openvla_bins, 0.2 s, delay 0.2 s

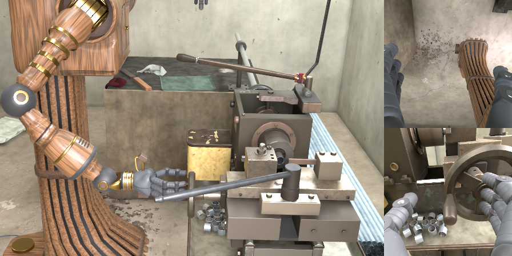R -33 164 1465, 100 2 0, -1 39 -92, 90, tips 0 -54 145, 23 53 147, 0 54 146, -23 53 146. L 40 -545 2095, -2 92 39, -2 39 -92, 126, tips 0 76 145, 23 -74 147, 0 -74 147, -23 -74 147. Camera 924, 2 -92 -39

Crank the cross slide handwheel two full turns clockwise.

110 128 128 128 128 128 182 128 128 128 128 128 128 128 128 128 128 128 128 128 128 128 128 128 128 255 128 128 128 128 128 128 128 128 128 128 128 128
